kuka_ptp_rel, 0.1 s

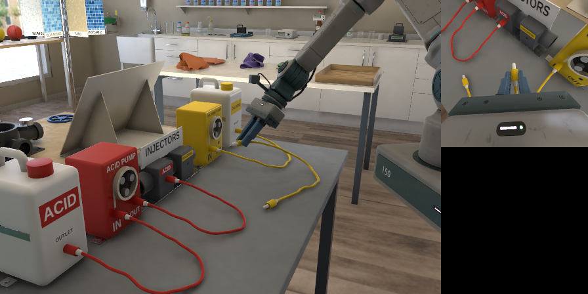R joints 94 51 46 117 29 15 73, 443 -331 113, 64 18 -74, 27 -96 0, 15. Torso joints 588. Base. Camera 662 727 472, -14 -93 -33, -99 14 0

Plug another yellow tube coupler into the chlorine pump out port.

PTP_REL {A1 1.99, A2 0.84, A3 1.30, A4 0.79, A5 1.43, A6 -3.04, A7 0.32}
GRIP(0.3)
